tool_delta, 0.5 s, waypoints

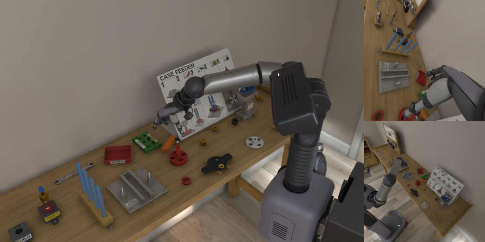R -73 804 1027, 0 100 0, -97 0 25, 61, tips 12 -11 103, 13 88 104, 5 37 62, -9 34 55. Base. Camera 1079, -2 60 80, 100 3 0

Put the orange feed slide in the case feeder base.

R460512531500500504481t500513501i500485501m500500500r500500500 B500500500
